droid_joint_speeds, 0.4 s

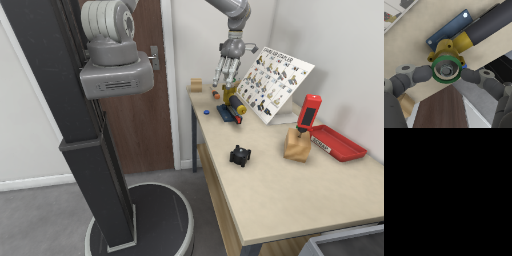R joints -66 56 -70 114 42 72 82, 533 117 997, -2 -1 -100, -72 -70 2, 43, tips 0 -36 158, 30 110 168, 0 30 160, -30 111 168. Torso joints 861. Base. Camera 121 -681 1295, 22 81 -54, 96 -27 -1

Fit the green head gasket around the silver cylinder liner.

[-0.01, 0.03, 0.01, 0.00, 0.01, -0.02, 0.02, 0.74, 0.000, 0.000, 0.000, 0.000, 0.000, 0.000, 0.000, 0.000, 0.000, 0.000, 0.000, 0.000, 0.000, 0.000, 0.000, 0.000]
